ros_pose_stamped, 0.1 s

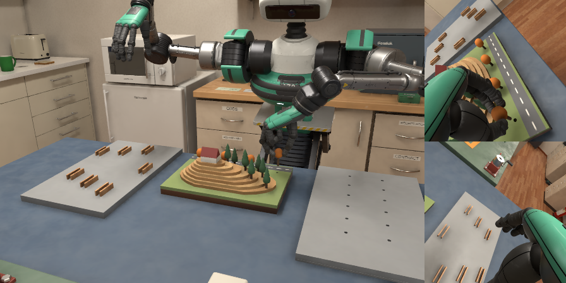R 431 -393 323, 0 0 -100, 100 0 0, 96, tips 15 -12 123, 21 106 124, 4 106 125, -13 107 122, -28 104 102. L 461 33 86, 0 0 -100, -1 100 0, 14, tips 15 -31 124, 24 -60 125, 6 -60 125, -10 -42 56, -22 -42 51. Base. Camera 1365 198 453, -87 -34 -35, -36 93 -2
right_pose: {position: {x: 0.4307, y: -0.3928, z: 0.3231}, orientation: {x: 0.707, y: 0.707, z: -0.001, w: 0.003}}
right_gripper: {position: 0.0960}
right_thumb: {thumb_x: 0.0150, thumb_y: -0.0120, thumb_z: 0.1231}
right_index: {index_x: 0.0211, index_y: 0.1056, index_z: 0.1242}
right_middle: {middle_x: 0.0040, middle_y: 0.1063, middle_z: 0.1253}
right_ring: {ring_x: -0.0125, ring_y: 0.1067, ring_z: 0.1216}
right_little: {little_x: -0.0281, little_y: 0.1044, little_z: 0.1022}
left_pose: {position: {x: 0.4608, y: 0.0326, z: 0.0862}, orientation: {x: 0.005, y: -1.000, z: 0.000, w: 0.002}}
left_gripper: {position: 0.0138}
left_thumb: {thumb_x: 0.0153, thumb_y: -0.0312, thumb_z: 0.1238}
left_index: {index_x: 0.0240, index_y: -0.0601, index_z: 0.1253}
left_middle: {middle_x: 0.0061, middle_y: -0.0600, middle_z: 0.1251}
left_ring: {ring_x: -0.0104, ring_y: -0.0425, ring_z: 0.0560}
left_little: {little_x: -0.0219, little_y: -0.0418, little_z: 0.0509}
base: {forward: 0.0000, left: 0.0000, turn_left: 0.000}

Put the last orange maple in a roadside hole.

right_pose: {position: {x: 0.4310, y: -0.3918, z: 0.3234}, orientation: {x: 0.707, y: 0.707, z: -0.001, w: 0.003}}
left_pose: {position: {x: 0.4616, y: 0.0333, z: 0.0777}, orientation: {x: 0.001, y: -1.000, z: 0.004, w: 0.000}}
left_gripper: {position: 0.0001}
left_thumb: {thumb_x: 0.0162, thumb_y: -0.0441, thumb_z: 0.1199}
left_index: {index_x: 0.0227, index_y: -0.0536, index_z: 0.1232}
left_middle: {middle_x: 0.0056, middle_y: -0.0541, middle_z: 0.1225}
left_ring: {ring_x: -0.0106, ring_y: -0.0427, ring_z: 0.0557}
left_little: {little_x: -0.0214, little_y: -0.0417, little_z: 0.0509}
